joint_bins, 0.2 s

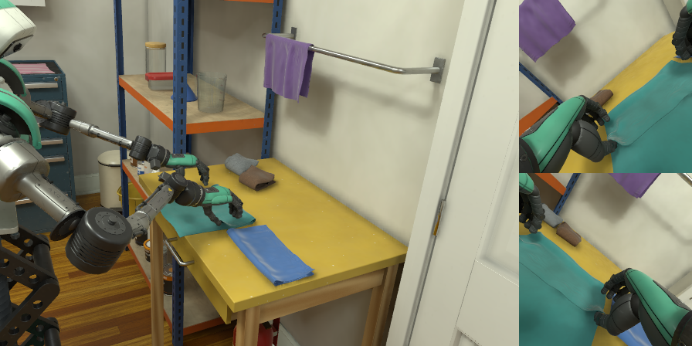R joints 50 47 -66 105 6 -48 67, 591 -133 893, 41 7 -91, 90 13 42, 34, tips 15 22 124, 21 72 125, 4 71 125, -13 72 122, -29 72 110. L joints 56 42 -73 102 2 -53 72, 597 96 894, 43 -5 -90, -89 12 -43, 34, tips 15 -22 124, 21 -72 126, 4 -72 126, -13 -69 122, -28 -74 110. Torso joints 283. Base. Camera 75 -1188 1515, 47 80 -38, 88 -48 7

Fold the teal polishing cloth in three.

127 130 128 130 128 128 129 101 128 129 128 128 127 128 128 128 128 128 130 128 129 131 127 127 129 128 130 127 127 129 104 128 128 128 128 128 128 128 128 128 128 124 128 128 128 128 128 128 128 128
